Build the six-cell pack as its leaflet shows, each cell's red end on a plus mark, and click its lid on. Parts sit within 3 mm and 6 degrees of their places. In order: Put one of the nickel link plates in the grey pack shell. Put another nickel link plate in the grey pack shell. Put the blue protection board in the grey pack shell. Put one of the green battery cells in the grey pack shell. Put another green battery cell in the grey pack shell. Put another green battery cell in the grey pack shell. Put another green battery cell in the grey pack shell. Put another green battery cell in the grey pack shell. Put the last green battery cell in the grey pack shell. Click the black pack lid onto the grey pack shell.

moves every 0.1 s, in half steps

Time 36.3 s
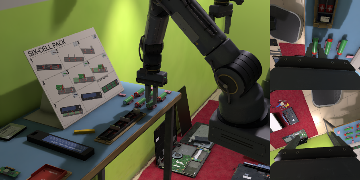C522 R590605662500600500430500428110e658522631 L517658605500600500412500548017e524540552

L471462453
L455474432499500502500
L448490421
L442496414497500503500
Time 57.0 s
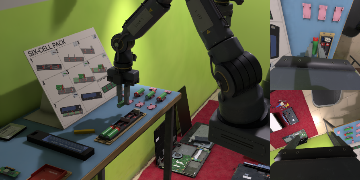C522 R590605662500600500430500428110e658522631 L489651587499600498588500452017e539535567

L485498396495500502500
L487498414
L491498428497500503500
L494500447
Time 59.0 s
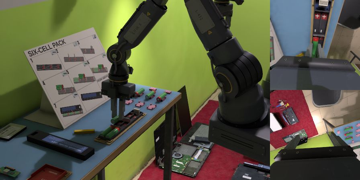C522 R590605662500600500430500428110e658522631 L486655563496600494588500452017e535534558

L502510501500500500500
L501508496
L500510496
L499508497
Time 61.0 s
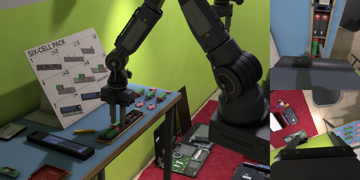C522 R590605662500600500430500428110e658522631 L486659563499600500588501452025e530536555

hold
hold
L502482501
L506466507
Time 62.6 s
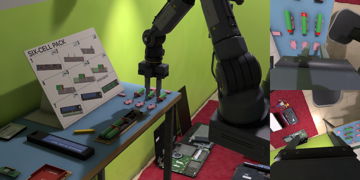C522 R590605662500600500430500428110e658522631 L520652614500600499588500452034e557534578

L546500566
L540500553
L528502538
L518504526
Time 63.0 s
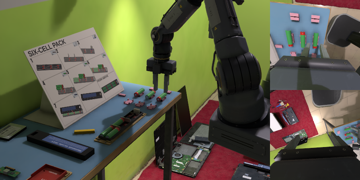C522 R590605662500600500430500428110e658522631 L527653625500600499588500452034e563537584

L510506514
L503506503
L499506497
hold
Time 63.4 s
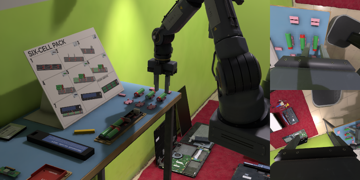C522 R590605662500600500430500428110e658522631 L528654626500600500588500452034e563539585

hold
L501500498
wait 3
L501510498
L501520496
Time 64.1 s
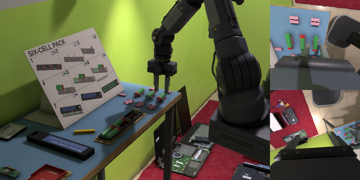C522 R590605662500600500430500428110e658522631 L528655626500600500588500452034e563539586

L501522496
L501518498
L501512498
L501506498
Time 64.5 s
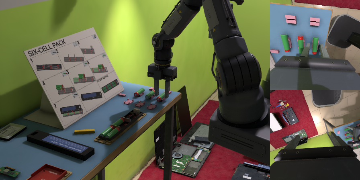C522 R590605662500600500430500428110e658522631 L528660626500600499588500452034e562541588

hold
L501500498
L501498498502500501466
hold
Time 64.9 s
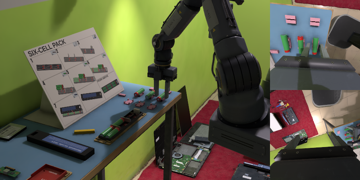C522 R590605662500600500430500428110e658522631 L528660626499600500588501452034e562541588

L501498498
hold
hold
hold
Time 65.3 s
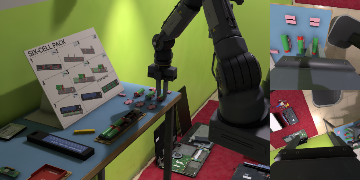C522 R590605662500600500430500428110e658522631 L528660626500600500588500452017e562541588

hold
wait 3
L499482497
L496466492500500500500
L488460474500502500500
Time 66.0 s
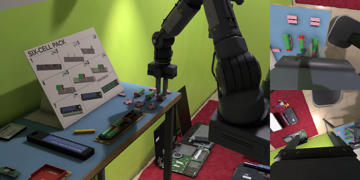C522 R590605662500600500430500428110e658522631 L528657625500600500588500452017e563539586

L478464456499510497500
L473474445500532496500
L472488443498556495500
L473496445496570494500
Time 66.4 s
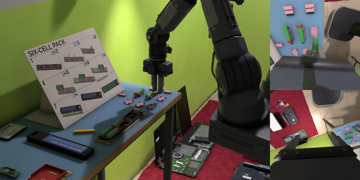C522 R590605662500600500430500428110e658522631 L523651615502600499575498434017e556534577

L472498443495580496500
L472498443495582496500
L472498443493582495500
L470500442493584497500
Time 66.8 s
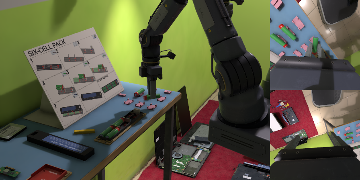C522 R590605662500600500430500428110e658522631 L516651603503600493524493403017e547532569

L472500445493582497500
L472498445492580499500
L469498441491582501500
L468498443493582502500
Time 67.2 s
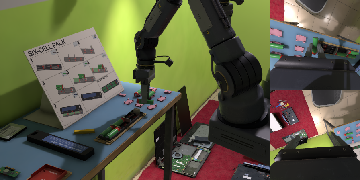C522 R590605662500600500430500428110e658522631 L510651591498599487464487408017e541531561

L469498446493582502500
L469498446492582504500
L469498446493584506500
L468498448493582506500
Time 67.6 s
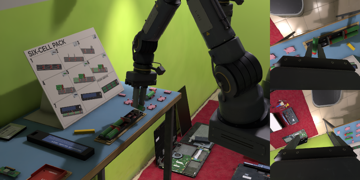C522 R590605662500600500430500428110e658522631 L503651580487598487418482445017e539530553

L468498448495582507500
L469498450495580507500
L469498450497582507500
L471498453499580508500
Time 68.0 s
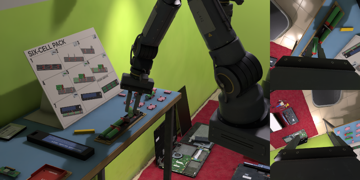C522 R590605662500600500430500428110e658522631 L496651569477597495403477503017e537528541

L473498453500576506500
L478500462500560506500
L483502470500542504500
L492506486501520503500
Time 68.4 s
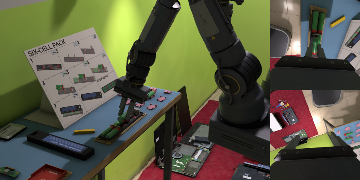C522 R590605662500600500430500428110e658522631 L491652562473596506414473543017e535528530

L500506496
L503504499
L503502499
hold
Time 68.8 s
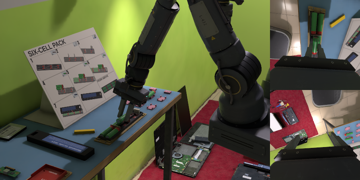C522 R590605662500600500430500428110e658522631 L490653561473596508416472547017e534528530

hold
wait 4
L501506498
L503512499
L502512501500502500500
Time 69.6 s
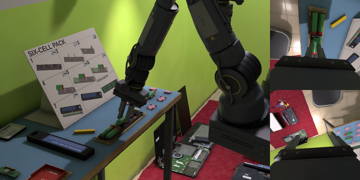C522 R590605662500600500430500428110e658522631 L490655561473596508416472547017e533529532

L502510501
L499510497
L500508496
L501508496
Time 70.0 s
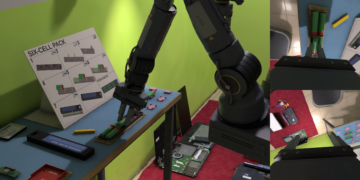C522 R590605662500600500430500428110e658522631 L490657561473596508417472548017e532530534

L503506499
L503504503
L503500503
hold
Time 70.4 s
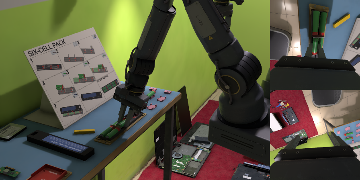C522 R590605662500600500430500428110e658522631 L490658561473596508417472548017e531531536

hold
hold
hold
L504498501500500500510
L504498501500500500508
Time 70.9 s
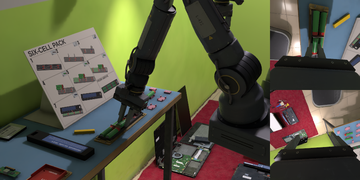C522 R590605662500600500430500428110e658522631 L490658561473596507417473548017e531531536

hold
hold
L501500498
hold
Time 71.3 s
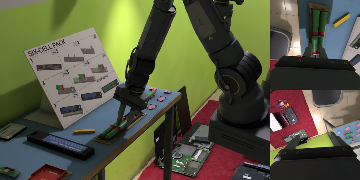C522 R590605662500600500430500428110e658522631 L490658561473596508417473548025e531531536

hold
hold
hold
hold
L506482500
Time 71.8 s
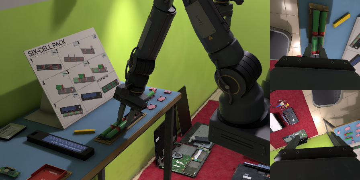C522 R590605662500600500430500428110e658522631 L490658561473596508417473548025e531531536

L511468506
L518468532
L526478563499500497509
L530490586498500493500
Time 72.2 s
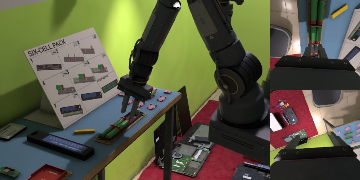C522 R590605662500600500430500428110e658522631 L494653568473596507416473548025e535528535

L535496596499500491500
L537500601498500489500
L538500598498500489500
L539500602498498489500
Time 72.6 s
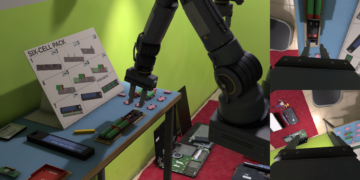C522 R590605662500600500430500428110e658522631 L501652589481598505414481548034e533531545

L538498599498498489500
L538498599498500489500
L536500599498500489500
L535500596498500489500
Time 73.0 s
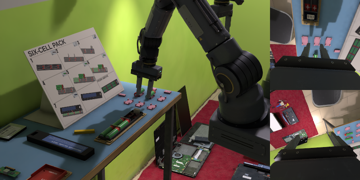C522 R590605662500600500430500428110e658522631 L510652613490599503413490548034e531536558

L535500590498500489500
L528498573497500490500
L526500563497500490500
L517502547499500491500
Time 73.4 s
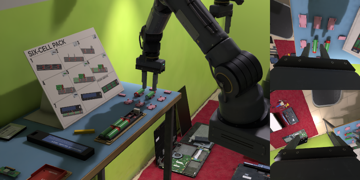C522 R590605662500600500430500428110e658522631 L516653629498600500412498548034e530543569

L510506529500500494500
L506506513
L503506503
L501504498
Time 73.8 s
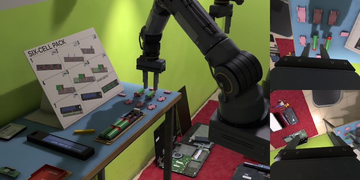C522 R590605662500600500430500428110e658522631 L517654632500600500412500548034e529546572

L501504498
L501502498
hold
hold
L501510498
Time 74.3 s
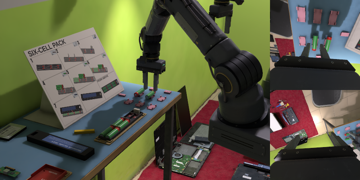C522 R590605662500600500430500428110e658522631 L517655632500600500412500548034e529546572

L501520498
L501524496
L501518498
L501512498
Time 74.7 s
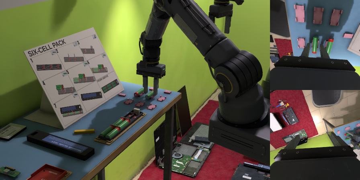C522 R590605662500600500430500428110e658522631 L517659632500600500412500548034e528548574

L501506498
L501502498
hold
L501498498500500500466
hold
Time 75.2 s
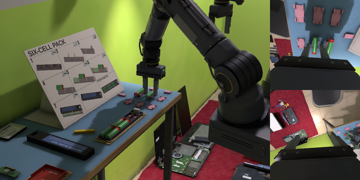C522 R590605662500600500430500428110e658522631 L517660632500600500412500548034e528549574

hold
hold
hold
hold
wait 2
